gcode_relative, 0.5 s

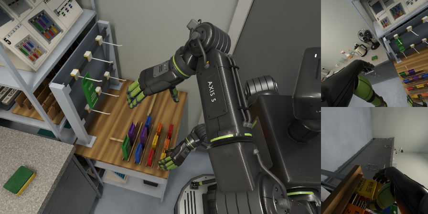R 365 -109 76, 74 -19 -64, 24 97 -1, 62, tips 15 8 124, 21 85 126, 4 85 126, -13 86 122, -28 87 110. L 422 -66 583, 0 0 -100, -100 0 0, 96, tips 15 12 123, 21 -106 124, 4 -106 125, -13 -107 122, -28 -104 102. Base. Camera 418 304 1044, -2 -59 -80, -100 -2 4

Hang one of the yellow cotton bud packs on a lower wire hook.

T1 G91 G1 X3.0 Y-0.8 Z-3.5 A0.0 B0.0 C0.0 S47.5
T1 M100 (thumb) 0.0 3.6 0.1
T1 M100 (index) 0.0 -7.3 0.1
T1 M100 (middle) 0.0 -9.4 0.1
T1 M100 (ring) 0.0 -10.2 0.0
T1 M100 (little) -0.1 -9.0 -1.0
T2 G91 G1 X0.0 Y-0.1 Z0.0
